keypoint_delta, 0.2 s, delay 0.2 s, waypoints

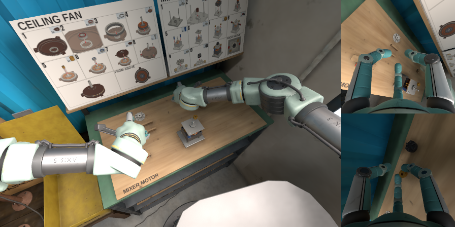R 39 616 564, -14 67 72, 14 74 -66, 24, tips 0 -25 146, 15 8 147, -15 8 148. L -139 488 286, -17 67 72, -9 -74 67, 35, tips 0 25 147, 22 -13 146, -22 -13 147. Base. Camera 683, -1 82 58, 100 1 0

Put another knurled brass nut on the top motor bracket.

R506441408515512492509490511t500500500i496499499m504500499 L500500499499497504500504498t500500499i500500500m500500499 B500500500
